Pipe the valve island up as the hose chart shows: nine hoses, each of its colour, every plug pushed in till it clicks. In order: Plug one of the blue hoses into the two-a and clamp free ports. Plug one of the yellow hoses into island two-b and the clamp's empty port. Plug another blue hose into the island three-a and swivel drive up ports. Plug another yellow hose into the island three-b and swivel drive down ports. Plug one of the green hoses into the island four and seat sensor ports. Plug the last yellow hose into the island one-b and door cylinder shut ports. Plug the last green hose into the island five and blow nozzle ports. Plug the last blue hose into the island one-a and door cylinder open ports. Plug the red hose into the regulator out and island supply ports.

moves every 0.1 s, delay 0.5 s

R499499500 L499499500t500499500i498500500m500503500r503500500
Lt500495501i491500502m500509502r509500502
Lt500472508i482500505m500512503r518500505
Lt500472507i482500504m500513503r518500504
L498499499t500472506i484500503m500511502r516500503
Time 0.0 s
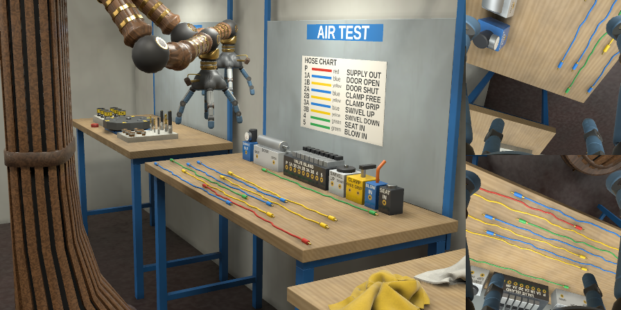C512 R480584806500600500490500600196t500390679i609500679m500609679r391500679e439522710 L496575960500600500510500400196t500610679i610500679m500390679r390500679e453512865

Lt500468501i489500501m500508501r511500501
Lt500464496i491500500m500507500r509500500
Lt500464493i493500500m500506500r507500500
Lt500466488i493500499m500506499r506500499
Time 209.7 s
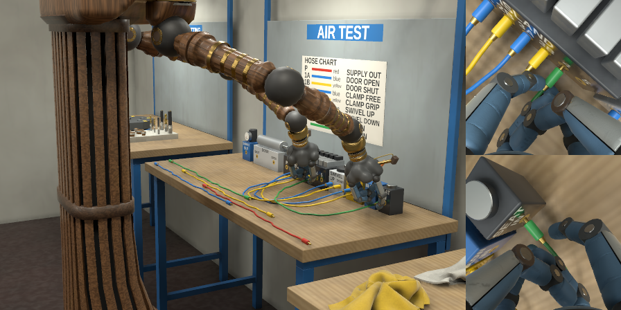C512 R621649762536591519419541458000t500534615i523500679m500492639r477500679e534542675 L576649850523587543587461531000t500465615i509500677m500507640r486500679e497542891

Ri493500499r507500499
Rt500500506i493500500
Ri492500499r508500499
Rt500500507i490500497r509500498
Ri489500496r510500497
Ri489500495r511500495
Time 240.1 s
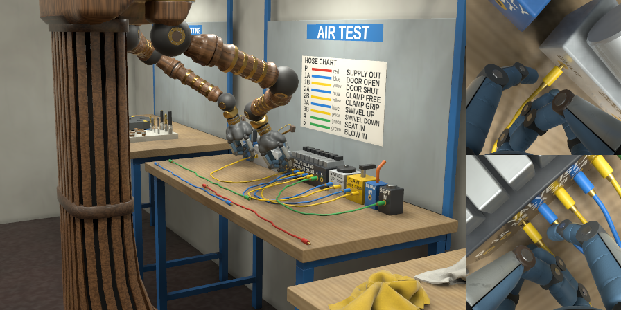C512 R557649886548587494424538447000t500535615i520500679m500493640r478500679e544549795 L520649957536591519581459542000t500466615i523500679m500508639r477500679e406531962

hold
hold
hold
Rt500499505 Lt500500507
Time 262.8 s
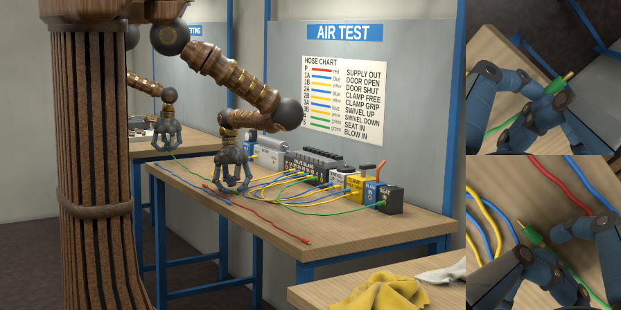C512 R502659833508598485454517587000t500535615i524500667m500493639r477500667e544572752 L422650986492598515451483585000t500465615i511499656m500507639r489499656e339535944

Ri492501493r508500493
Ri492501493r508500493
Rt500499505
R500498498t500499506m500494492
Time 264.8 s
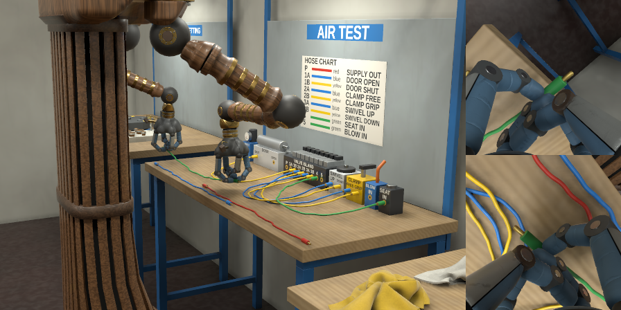C512 R503651832508599485454517587000t500535615i511500657m500494640r489501657e546570751 L422650986492598515451483585000t500465615i511499656m500507639r489499656e339535944

R518489496500493500500e510483497 L536483480500509501500
R522487496500492500500 L540481479499510502500
R525485496500491500500 L542481478499511502500
R526484496500490500500 L542481477500511502500
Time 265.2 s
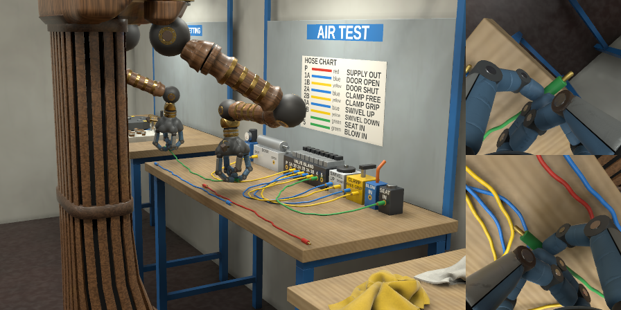C512 R504650832509598485452517586000t500535615i511500657m500494640r489501657e546569751 L425649984491598515454482587000t500465615i511499656m500507639r489499656e340535945

R527484495500489499500 L541481477500510501500
R528484494500489499500 L541482477499510501500
R528484494500490500500 L540485474499511502500e541494514
R527485494500490500500 L539488470500511502500e543496512
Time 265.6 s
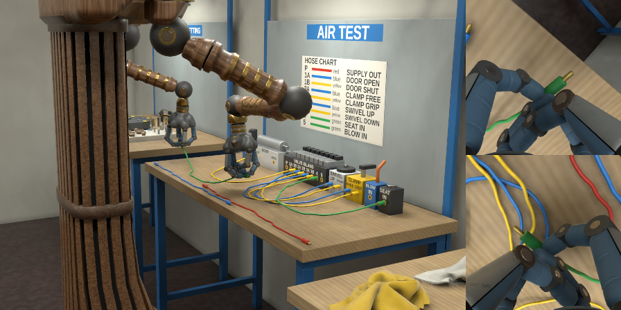C512 R513645831510598486443518580000t500536615i511500656m500494639r489500657e550563748 L442642976491598516467482593000t500465615i511499656m500507639r489499656e350533951

R527487491499489500500 L537493465500510501500e542500509
R527489489500489499500 L536496461500510501500e544506506
R527492486500490499500 L535498459501510501500e546509504
R527494482500490500500 L534499458501510501500e547506503
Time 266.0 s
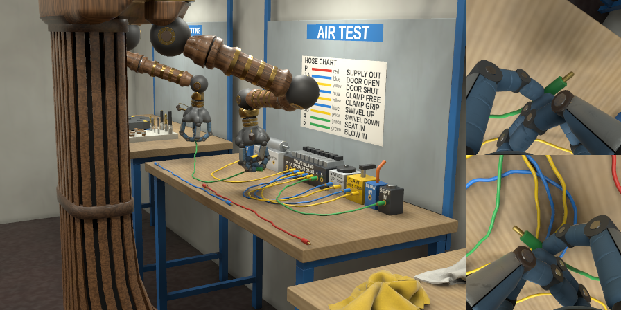C512 R525638829513598487431518570000t500535615i511500657m500494640r489500657e555553743 L460634965492598517483482597000t500465615i511499656m500507640r489499656e365531957

R527497479500490500500 L534500457500510501500
R526499478500490500500 L535500457500510501500
R527499478500489499500e500484474 L535499457501511501500
R527499477501489499500e499482474 L535499458501511501500
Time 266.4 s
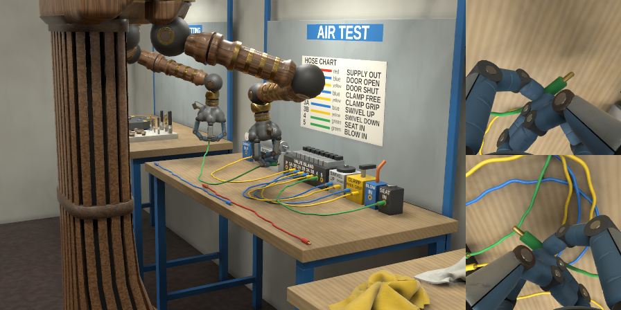C512 R538633825515598489420519557000t500536615i511500656m500494639r489500657e558544736 L477632950492598519499481598000t500465615i511499656m500507639r489499656e383530961

R526500477500490500500 L534500458500510501500
R526500477500490500500 L534500457500510501500
R526500477500490500500 L534499458501510501500
R527499477500490499500 L534499459501510501500
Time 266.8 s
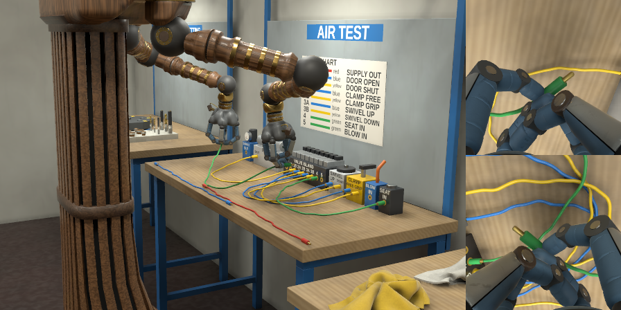C512 R550632816517598491412519544000t500535615i511500657m500494640r489500657e558537725 L492632931493598521515480597000t500465615i511499656m500507640r489499656e404533961

R527499478500490499500 L534500458501511501500e553502478
R526499478500490500500 L533500458501511501500
R526499477500489500500 L534499459500510501500
R526500477501489499500 L534500459500510501500
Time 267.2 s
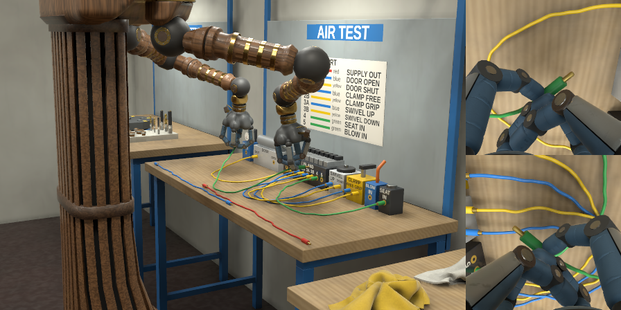C512 R562632807518598494406519529000t500536615i511500657m500494640r489500657e557530714 L507632913495597523530480593000t500465615i511499656m500507639r489499656e427536957

R526500478501490499500 L533500459501510501500
R525500479500490499500 L533500459501511500500e544499466
R524501480500490500500 L534499459500511500500
R522503482500490500500 L533499460500510500500
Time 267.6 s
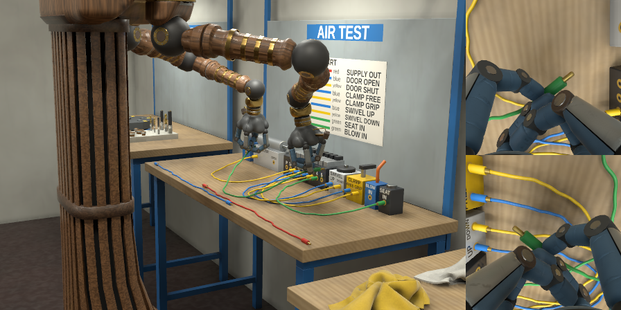C512 R574633797519598497403519513000t500535615i511500657m500494640r489500657e555525703 L522632894496597525546479587000t500466615i511499656m500507640r489499656e449537947

R519505483500489499500e497495493 L532501461500510501500
R516508485500489499500 L530503463501510500500
R514511488500490499500 L527507467501511500500e528501463
R512514490500490499500 L523511471501511500500e523502466
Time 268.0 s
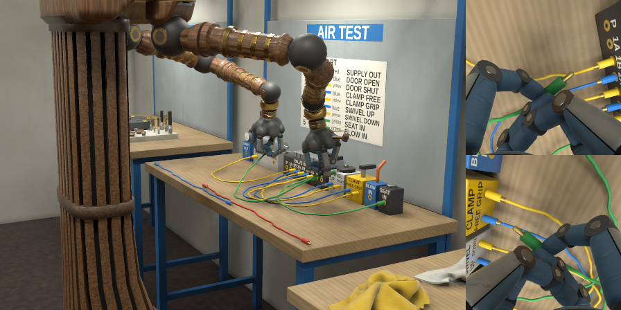C512 R586633787520598501402520497000t500536615i511500657m500494640r489500657e551520695 L538633876498596527559480578000t500465615i511499656m500507639r489499656e469538933

R510515491500490499500 L520514475501510499500e518505469
R509516492500490500500 L517517478501510499500
R508515492500490500500 L516519480501511500500
R507513493501491499500 L516519480501511500500
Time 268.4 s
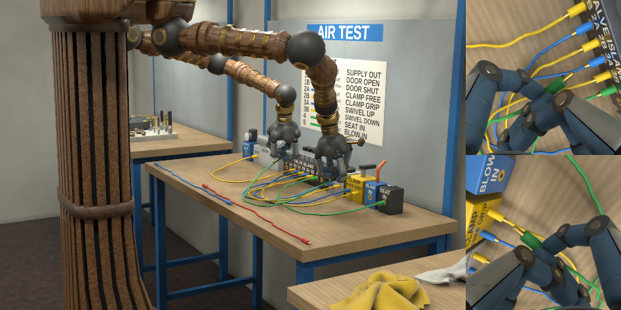C512 R594637780520598504404520481000t500535615i511500657m500494640r489500657e549518690 L552634858500596528571480568000t500465615i511499656m500507639r489499656e484539916

R506510494501493499500 L514517481501509499500
R504508495500495499500 L512514484500508499500
R502505498500496499500 L508510489500506499500
R501503500500497500500 L504506494500504499500
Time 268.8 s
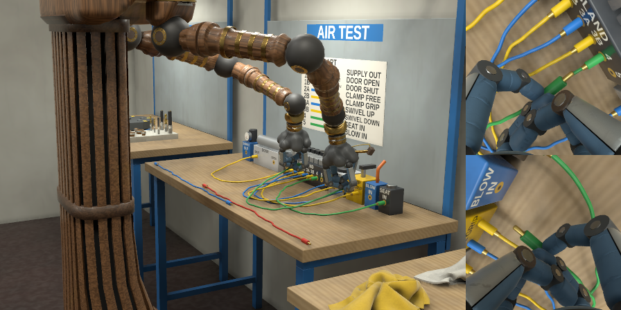C512 R599644775519598506408520466000t500536615i511500657m500494640r489500657e549520690 L562641847503595530581480555000t500465615i511499656m500507639r489499656e492540902

L501502498
L499500500
R498498500
hold
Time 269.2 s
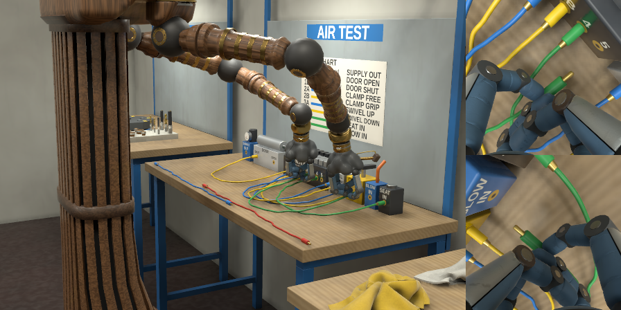C512 R602649773519598509412521457000t500536615i511500657m500494639r489500657e548523689 L568649838506595530588480543000t500465614i511499656m500507639r489499656e496544890

hold
hold
R498499501 L498499501
R498499502 L498499502
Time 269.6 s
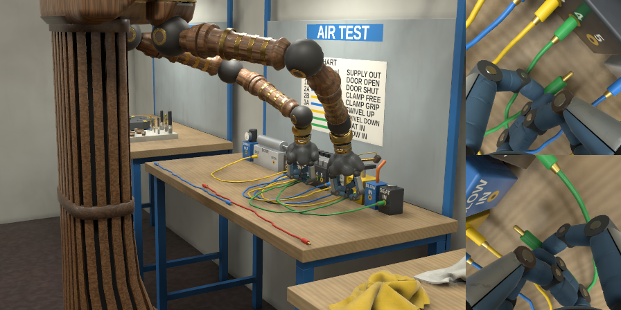C512 R603650773518598509413521456000t500536615i511500657m500494640r489500657e548524689 L569650837508595530589480541000t500465615i511499656m500507640r489499656e497545888

hold
R498498501
hold
hold
R502501502t500498503i495500496m500496495r506500496 L501500502500500501500t500501503i494500496m500504494r505500496
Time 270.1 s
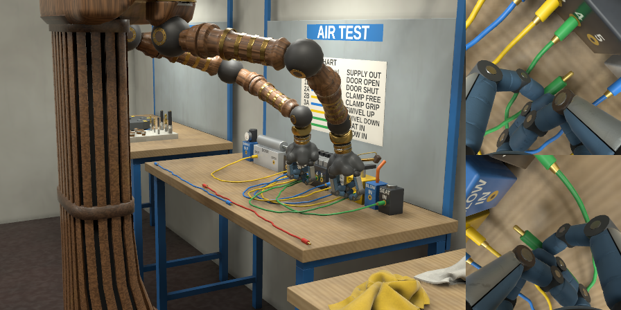C512 R603650773518598509413521456000t500536615i511500657m500494639r489500657e548524689 L569650838508595530589480541000t500465614i511499656m500507639r489499656e497545888

R506503504499499501500m500496494 L505502505500500502500
R509505506498499502500t500498504 L509504508499499503500t500501504
R512506507498499503500t500499505 L511506510498499504500t500501505
R513506508498499503500t500500506 L511506510498499504500t500500506e504502485
R512505507499500502500t500500507 L510505508498499503500t500500507
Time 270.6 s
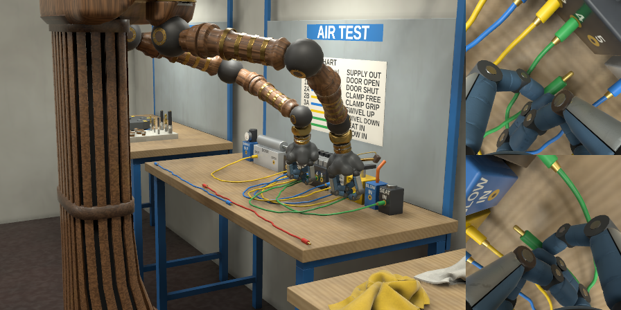C512 R602650773519598509413521456000t500536615i511500657m500494640r489500657e548524689 L569650838508595530589480541000t500465615i511499656m500507640r489499656e497545888

R508503506499500501500 L508501506
R505500504 L505500505
R504497504 L504499504
R504497503501500498500 L504498503501501499500
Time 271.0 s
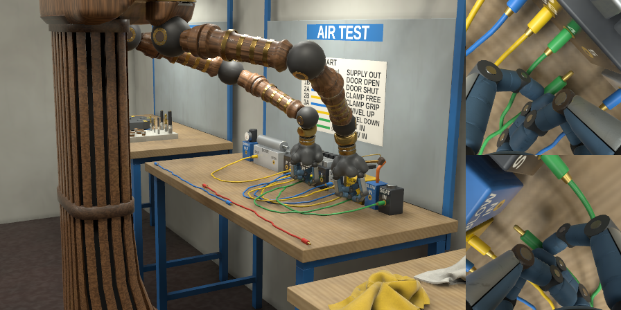C512 R607652775515599508413517454000t500534615i512500657m500493639r489500657e551526694 L573652841503596529589485542000t500466614i511499657m500507639r488499656e497547885

R503497502502500496500e500500500 L503497501502501496500
R502496501503500495500 L502496501503501494500
R503495503503500495500t500498505i496500497 L502496503503502495500
R504496503i496499497r504499497 L504496503502502496500
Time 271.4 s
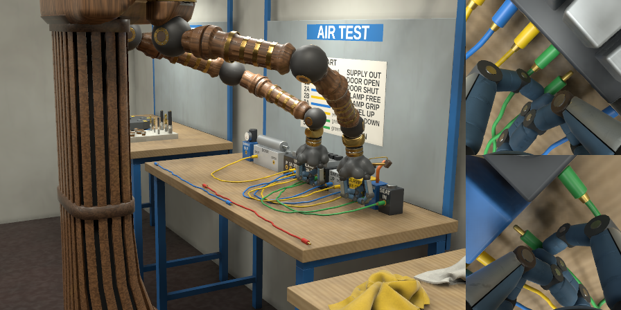C512 R611655778512599506413514453000t500535615i512500657m500494640r489500657e553528700 L577654843499596527589488543000t500465615i511499657m500506640r488499656e498547881

R504497504501500498500t500499507 L505497503501501497500
R504497504t500499506 L505497504501500498500m500504494
Rt500498503r504497497 Lt500501506
R500498501500500499500i497497497 L500498502t500502503m500504494r504502497
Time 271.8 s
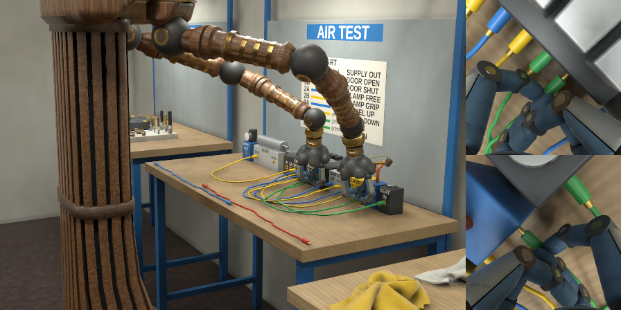C512 R613654778517598509413519454000t500536615i512501657m500494640r489501657e552527699 L579653844504595530589483542000t500465615i512498657m500506640r488498657e499546882

R499498500 L498498501500500498500i496502497
R498498500501500499500 L497498500
hold
R498498501
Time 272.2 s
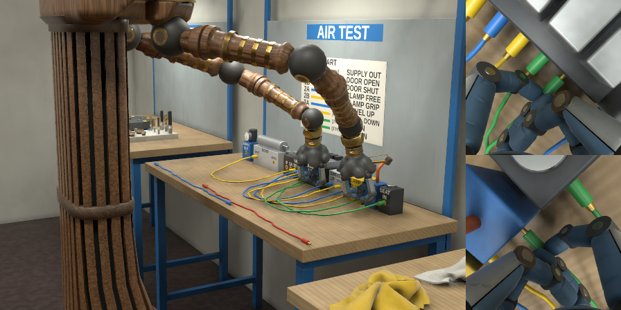C512 R615653779520597510414522454000t500535615i513503657m500494640r488503657e552528698 L581653845508594532589479540000t500465615i512497657m500506640r488497657e499546882

hold
hold
Lt500500507i506500504m500504494r494500504
Lt500500506i506501504r494501504
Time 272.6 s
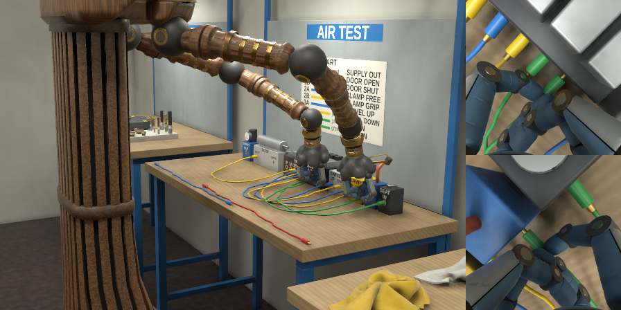C512 R614653779521597511414523455000t500534614i513502657m500493639r488502657e552528698 L580653845510594532589478540000t500466614i512498657m500507639r488497657e498546883

Lt500501503i505503504m500504494r494503504
Li497502500m500504494r502502501
Li497502500
Li497501500r503500500
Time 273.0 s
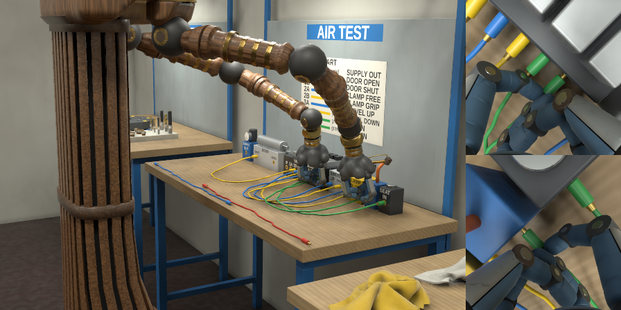C512 R614653779521597511414524455000t500534615i513502657m500493639r488502657e552528697 L580653845510594532589478540000t500466614i512498657m500507639r488498657e498546884

Lt500500504i497500500r503500500
Lt500500505i497499500r503500500
Lt500500506i497499500
Li497499500r503500500
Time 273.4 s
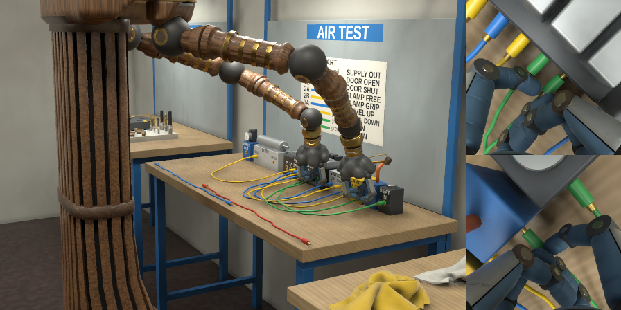C512 R614653779521597511414524455000t500534615i513502657m500493639r488502657e552528697 L580653845510594532589477540000t500466614i516500661m500507640r483500661e498546884

Lt500500507i497499500m500504494r503500500
Li497500500
Rt500499503i506500504m500496494r494500504 Lt500502503m500504494r503500500
Ri506499504r494499504 Li497501500
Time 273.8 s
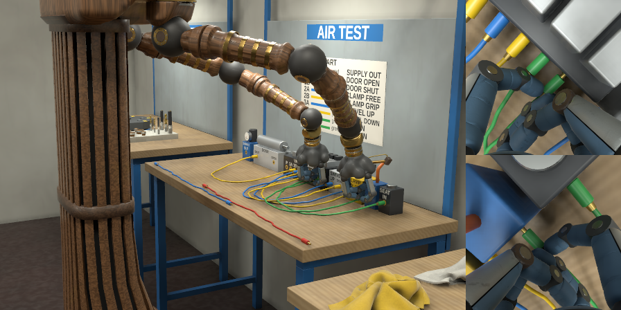C512 R614653779521597511414524455000t500534614i513502657m500493639r488502657e552528697 L580653845510594532589477540000t500466615i513500661m500507639r486500662e498546884

Ri506498504r494498504
Rt500500504i497498500r501499501
Rt500500505i497499500r503499500
Rt500500505i497500500r503500500
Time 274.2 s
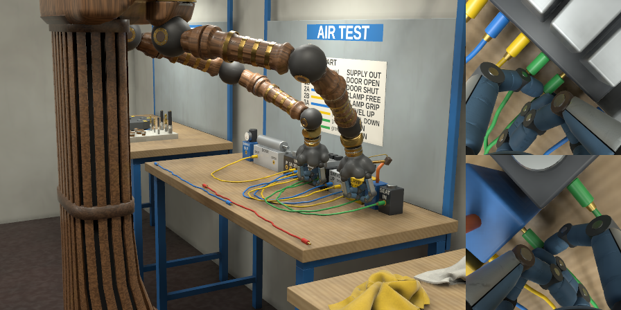C512 R614653779521597511414524455000t500534615i513502657m500493640r488502657e552528697 L580652845510594532589477540000t500465615i512499663m500506640r486500663e498546884

Rt500500506i497500500r503500500
Rt500500507i497500500r503500500
Ri497500500r503500500
Rt500499503i497500500m500496494r503500500
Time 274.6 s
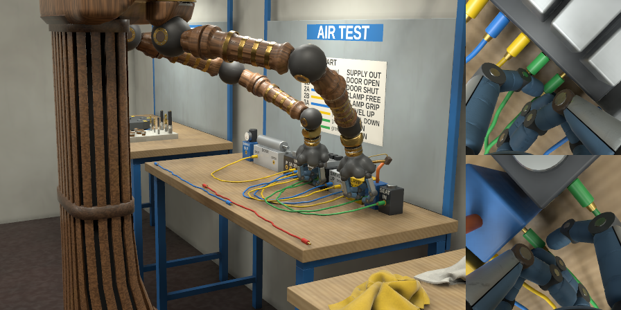C512 R614653779521597511414524455000t500534614i518500661m500492639r483500661e552528697 L580652845510594532589477540000t500466614i512499664m500507639r486499664e498546884

Ri497501500r503500500
hold
Ri497501500r503499500
Rt500500507i493500500m500492489r507499500 Lt500500507i498501503m500508489r500500504
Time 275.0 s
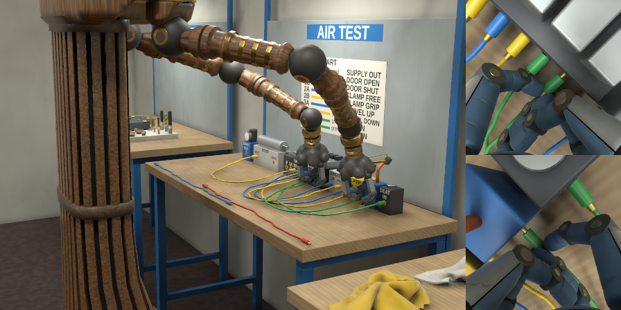C512 R614653779521597511414524455000t500535615i515500661m500493640r486500662e552528697 L580652845510594532589477540000t500466614i512499664m500507640r486499664e498546884

R499498500500500499500i493499500 L498499500501500499500i495501501r502500502
R498498500501500497500i493498500r507499500 L498498500502501498500t500500507i493502500r503501502
R498497499502500496500i493497500r507498500 L498498499502502496500i494502500m500508489r502501502
R497497499503500495500r506498500 L497497498502502495500i497502501r502502502
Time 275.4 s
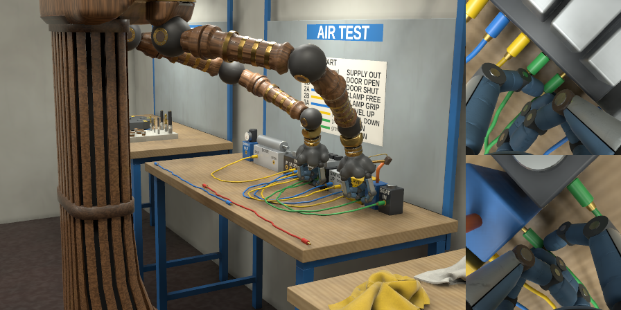C512 R614653779521597511414524455000t500534615i514501663m500493640r487500663e552528697 L580652845510594532589477540000t500466614i512499664m500507640r486499665e498546884

R497496499503501495500t500499505i494497500r504499501 L497497498502501495500i500501503r500501503
R496496499503501495500 L497497498503501495500
R496495499503500494500 L497496498503502495500e502495499
R496495499503500495500e495503492 L496495498503502495500t500501505i514498508m500508488r488498507
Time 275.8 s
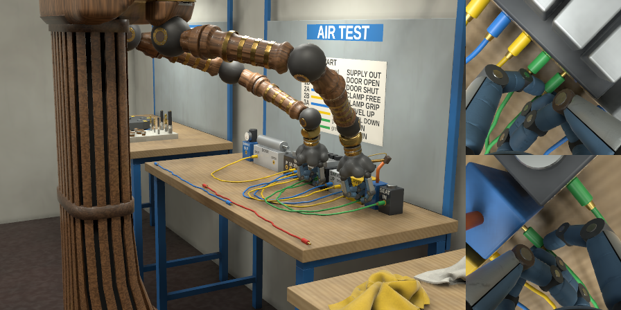C512 R614652779523597512415526455000t500535615i513501666m500493639r488500667e551527696 L580652844511594533589476539000t500465615i510500667m500508639r485499668e498545884

R497495499502501496500t500500506i514503507r486503507e497501495 L497496499502501496500i516496508r489499506
R496496500501500497500t500500507i516505508m500492489r484505508 L497497499501501497500t500500506i513498507r493499505
R497498500501500498500i516506508r484504508 Lt500500507i503500503r500500501
Ri505501504r495500504 Li497502501
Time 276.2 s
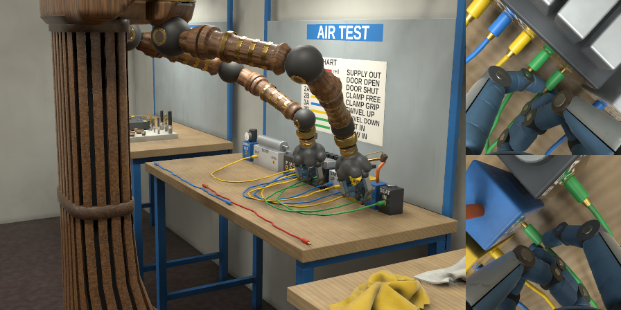C512 R613651779530594516417534456000t500534615i512499671m500493639r488499671e548528691 L580651844519591536587468536000t500465615i511501671m500507640r485500672e498545886

Ri498498501r502498500 Li494503500
Rt500499505i496497500r505498499 Li493504500
Ri496498499 Lt500501505i493501499r507501499
Rr503499499 Li490499498r507501500
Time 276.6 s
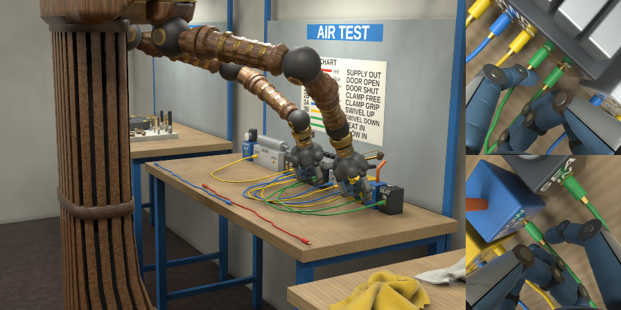C512 R613649778536592518419540458000t500535615i521501676m500492639r479501677e546529687 L579649843525589538586461533000t500466615i522498677m500508639r475499678e498543887

Li489498496r507501500
Rt500500506 Lt500500506i488499495r508500499
Rt500500507m500492488 Li486499492r510500497
Lt500500507i485498490r510500496
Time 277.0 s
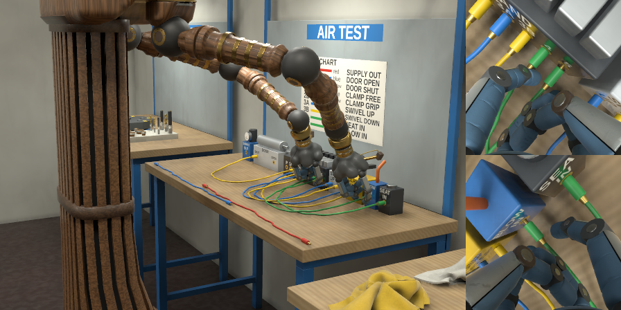C512 R613649778536591519419541458000t500535615i525501679m500493640r475501680e546529687 L579649843526589538586461533000t500465615i518501679m500507640r477499678e498543887

Li485498490r512500495
hold
Rt500499505 Li485498490
Rm500492488 Lt500501505
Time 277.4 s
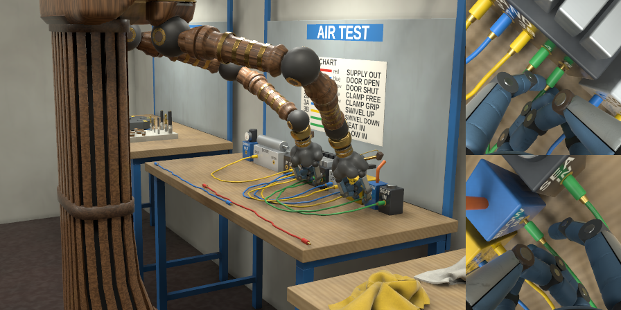C512 R613649778536591519419541458000t500534615i523500679m500492639r477500679e546529687 L579649843526589538586461533000t500466615i509501677m500508639r484500679e498542888

hold
Rt500500506
hold
Rt500500507
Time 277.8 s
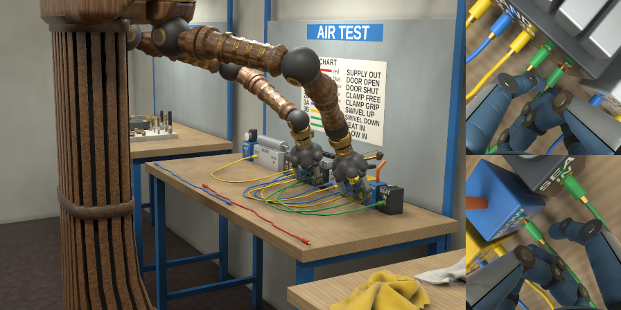C512 R613649778536591519419541458000t500535615i523500679m500493640r477500679e546529687 L579649843526589538586461533000t500465615i508500677m500507639r485500679e498542887

Ri495500500r505500500
Ri493500500r507500500
Ri492500499r508500499
Rt500499505i490500497r510500497
Ri489500496r511500496
Ri489500495r511500495
Ri488499494r512500494
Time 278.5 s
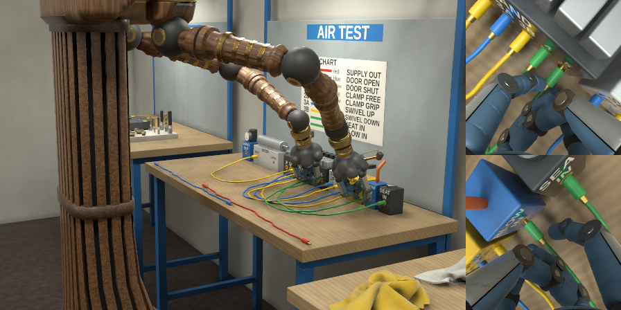C512 R613649778536591519419541458000t500535615i521500679m501492639r479500679e546529687 L579649843526589538586461533000t500466615i508500677m500508639r485500679e498542887

Rt500500507i488499494r512500494
hold
hold
R500498501r512500493 L500498502
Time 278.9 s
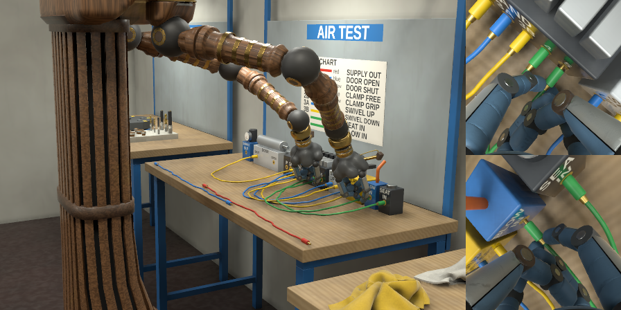C512 R613649778536591519419541458000t500534615i512500678m501492639r488500678e546529687 L579649843526589538586461533000t500466615i508500677m500508639r485500679e498542887

R502498502 L502497503
R504497503 L504497504
R506497505 L505497505
R507497505 L506497506
R508497505 L508497506
